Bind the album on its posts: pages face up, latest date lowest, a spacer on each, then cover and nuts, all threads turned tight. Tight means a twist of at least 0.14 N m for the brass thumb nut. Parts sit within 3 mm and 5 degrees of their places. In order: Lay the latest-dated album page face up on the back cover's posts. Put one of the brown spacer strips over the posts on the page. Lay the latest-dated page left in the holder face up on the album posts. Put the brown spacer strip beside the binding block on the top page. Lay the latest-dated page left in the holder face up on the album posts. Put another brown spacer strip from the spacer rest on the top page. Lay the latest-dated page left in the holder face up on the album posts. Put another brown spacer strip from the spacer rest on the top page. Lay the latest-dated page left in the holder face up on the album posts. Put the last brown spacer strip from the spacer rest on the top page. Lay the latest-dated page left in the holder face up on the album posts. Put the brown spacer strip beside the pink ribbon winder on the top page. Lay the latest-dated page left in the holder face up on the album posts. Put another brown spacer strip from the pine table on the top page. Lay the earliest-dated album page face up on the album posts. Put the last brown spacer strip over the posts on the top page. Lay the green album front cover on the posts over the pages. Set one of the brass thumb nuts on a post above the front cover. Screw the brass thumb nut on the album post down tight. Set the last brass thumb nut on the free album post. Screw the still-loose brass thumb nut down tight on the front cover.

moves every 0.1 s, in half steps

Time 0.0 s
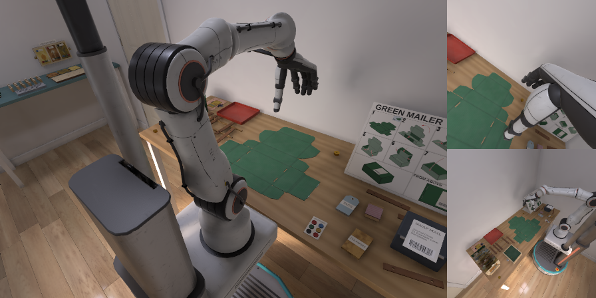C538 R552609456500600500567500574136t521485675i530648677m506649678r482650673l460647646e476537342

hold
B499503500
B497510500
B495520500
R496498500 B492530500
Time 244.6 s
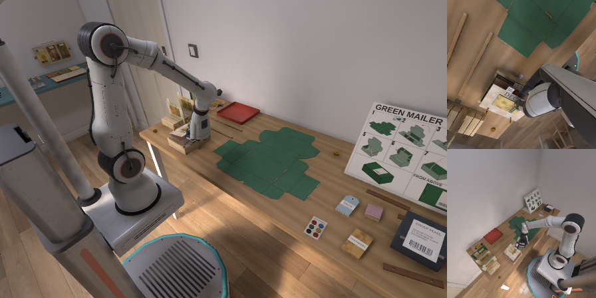C538 R446664503436548560526587458000t522556676i523580678m509564589r485561579l469560572e419537417

Rt500498500i500502500
Rr501500500l499500500
R502498498
R507498491
R514496484
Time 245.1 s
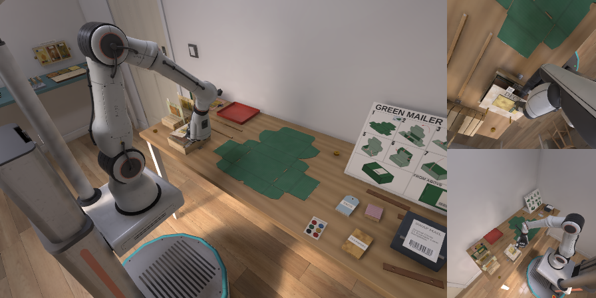C538 R446664502436548560526587458000t522554676i523582678m509564589r486561579l468560572e419537416

R523488477r499500500l501500500
R529476470
R530456468m500499502r499499501l501499501
R529440470t499498501i499500500m500498507r500500505l500500504
R522440479m500499506r500498505l501499506
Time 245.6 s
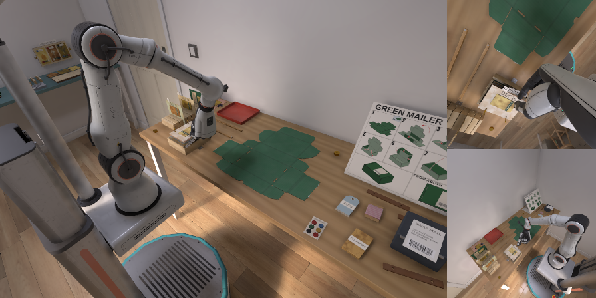C538 R454655495436548560526587458000t522553676i523582678m509563591r486560581l468559573e416536411

R512450486t499497501m500499510r500497509l502497508
R505472493m500500506r500498507l501498505
Rm499501506r500501505
Rm499500503r500500503l500500502
Rm500500503r500500503l501500502
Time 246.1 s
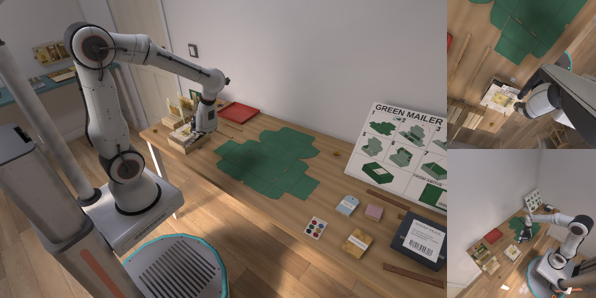C538 R456649493436548560527587458000t521551677i522582678m509563602r486559591l469557581e414536409

Rm500500503l501500502 B500499500
Rm500500503r500499502l501500502 B502492500
Rl501499501 B505478500
Rl501499501 B508462500
B510451500
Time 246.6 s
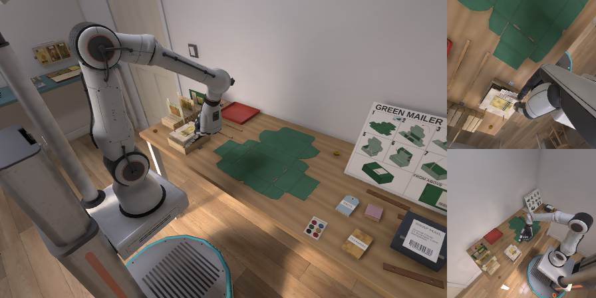C538 R463649489436548560527587458000t521551677i522582678m509562605r486557594l470556584e421536404

B511447500
B511448499
B509455499
B507465500
B504480500
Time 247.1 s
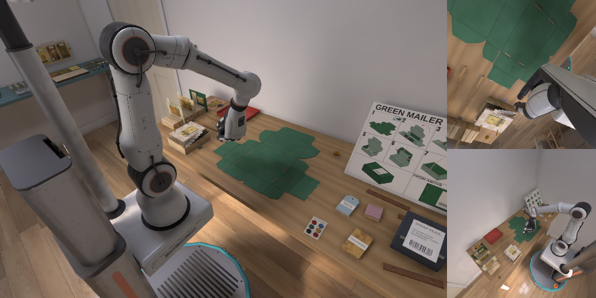C538 R486649475436548560526587459000t521551677i522582678m509562605r486557594l470556584e444536391

hold
hold
hold
hold
hold
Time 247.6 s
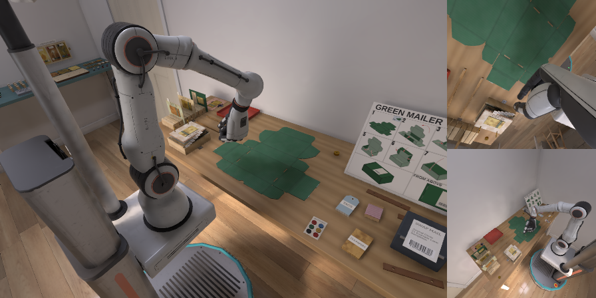C538 R487649475436548560526587458000t521551677i522582678m509562605r486557594l470556584e445536390

hold
hold
Ri500501500
Rt500494501i499509502
Rt499476504i498529504
Rt500457503i497549501
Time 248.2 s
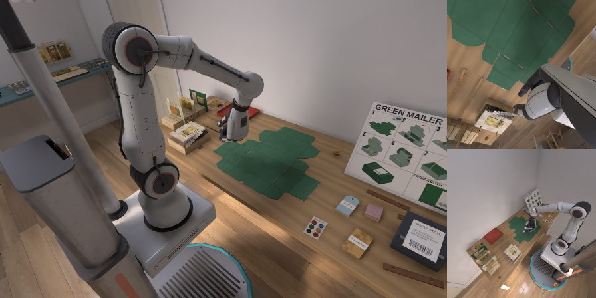C538 R487649474436548560526587458025t521536680i521602682m509562606r486557594l470556584e445536390

Rt501444497i499549497
Rt501458495i501537494
Rt501476495
Rt500491498
hold
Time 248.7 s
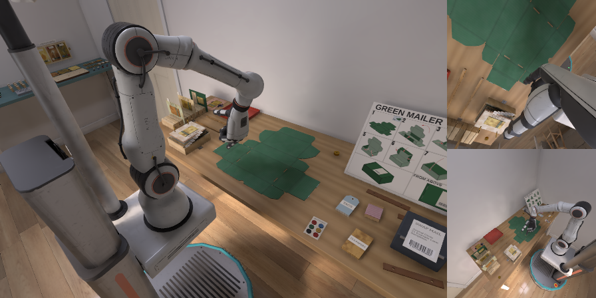C538 R487649474436548560526587458099t522485675i521648676m509562605r486557594l470556584e445536390

hold
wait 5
R513502492500496498500t500508502i500498501
R530504482501490494500t500514502i500492502
R553506469503484490500t500516501i500489501
R570508461502480484500t500512500i500488501
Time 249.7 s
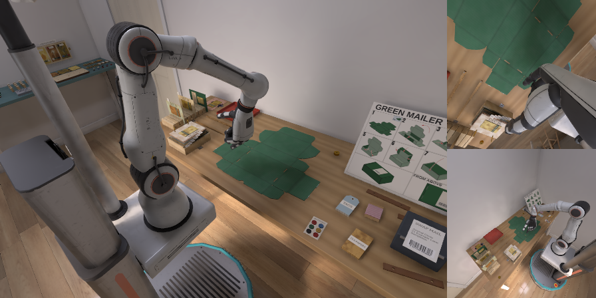C538 R494650471434550556533586461082t522498677i521640678m509562605r486557594l470556584e448536391

R583512454502476482500t499508500i500489500
R589514451502472480500i500495500
R591514451500472480500i500496500
R589514451500472480500t500502500
R588514449502472480500t501511500i501489501m500500497r500500497l500500498
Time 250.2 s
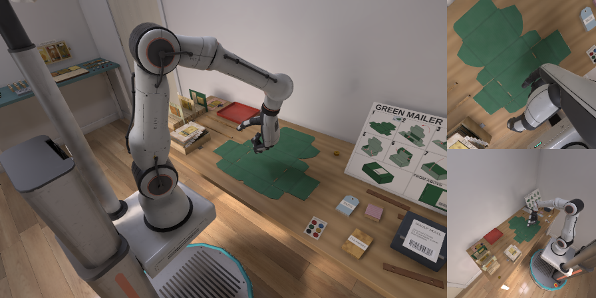C538 R517654457431561539555579474069t521505677i521629678m509562605r486557594l470556584e459538394

R588512449502474480500t500499500i500499500m500499500r500500499l500500501
R589512451501474478500t500509500i500489500m500500498r500500498l500500499
R587512451501472478500t500495499i500504499m500500502r500500502l500500501
R586514449501472478500i500504499
R586514449501474478500
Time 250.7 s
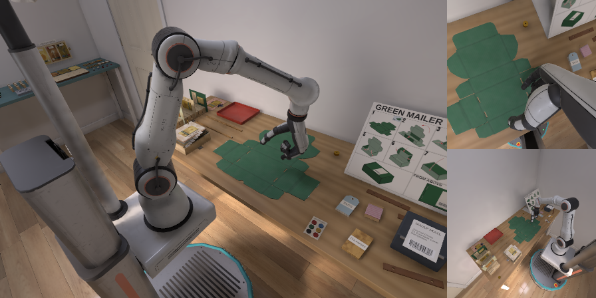C538 R542659443435573523573568493064t521509677i522625678m509562605r486557594l469556584e470542395

R586514449502474480500t500497500
R585512451504472479500
R587512451503472477500
R586512449501474478500
R586512449501474478500
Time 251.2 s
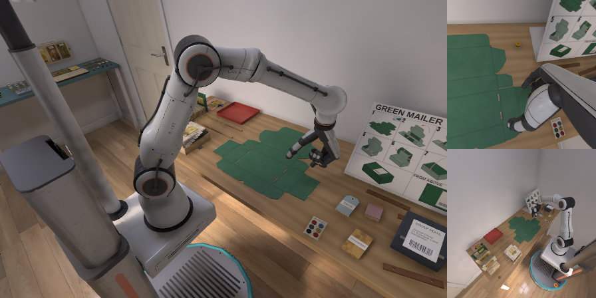C538 R566663428445583509583554515068t521506676i522627678m509562606r486557594l469556584e482548393

R586514449501472478500
R584514449501472478500
R583514450504474479500
R584512447503474477500
R586512447503472477500
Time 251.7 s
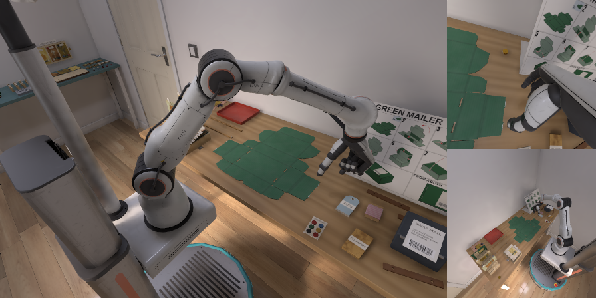C538 R591668414460592498584537539068t521506676i522627678m509562606r486557594l469556584e494556388

R583512450501474478500
R584514449501474478500
R584514449504472479500
R582514448504472479500
R581512450504474479500
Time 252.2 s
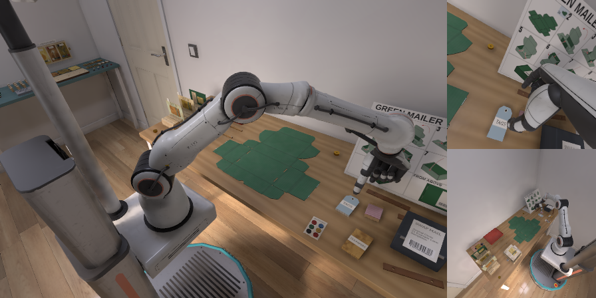C538 R615673399478597491576522561068t521506676i522627678m509562606r486557594l469556584e507570382

R573510455504478479500
R552508467502484484500
R534504478501488488500
R517500490
hold
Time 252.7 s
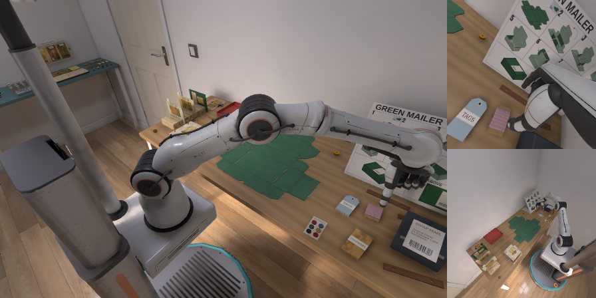C538 R628676391491599490569513572068t521506676i522627678m509562606r486557594l469556584e514581377

hold
hold
hold
hold
R496496502
R494496503
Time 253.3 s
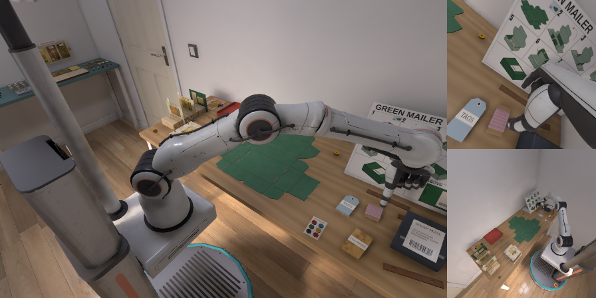C538 R628676391491599491569513571068t521506676i522627678m509562606r486557594l469556584e514581377

hold
hold
hold
R489504493
R482514488
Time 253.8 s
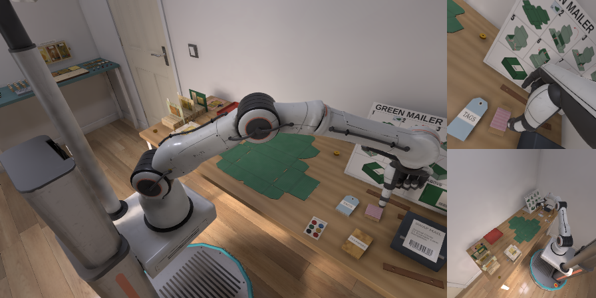C538 R627677390491599491569513571068t521506676i522627678m509562606r486557594l469556584e514580377

R485522490
R492522497502500500500
R496516498
R498504498
hold
hold
